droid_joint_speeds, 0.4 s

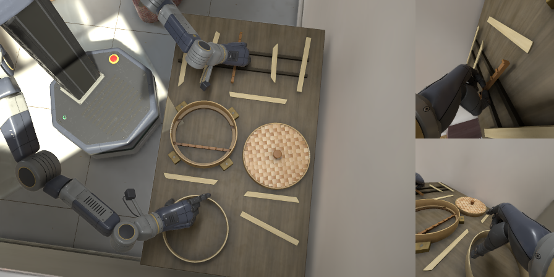R joints 27 69 -54 32 109 -67 -56, 687 -158 136, -1 51 -86, 68 64 37, 72, tips 15 -12 123, 16 105 124, 6 44 74, -10 40 67, -22 39 60. L joints 37 31 -55 87 -21 -95 30, 511 335 21, -24 45 -86, -88 -47 0, 0, tips 17 -36 106, 19 -55 108, 7 -44 65, -10 -41 57, -21 -41 52. Torso joints 559. Base. Camera 810 -209 1463, -14 17 -98, 80 60 -1

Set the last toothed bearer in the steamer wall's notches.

[0.00, 0.00, 0.00, -0.01, 0.00, 0.00, 0.00, 0.25, 0.000, 0.000, 0.000, 0.000, 0.000, 0.000, 0.000, 0.000, 0.000, 0.000, 0.000, 0.000, 0.000, 0.000, 0.000, 0.11, 0.02, -0.03, 0.35, 0.19, 0.03, -0.49, 1.00, 0.000, 0.000, 0.000, 0.000, 0.000, 0.000, 0.000, -0.001, -0.003, -0.001, -0.002, -0.003, 0.000, -0.001, -0.003, 0.000, 0.000, 0.000, 0.000]
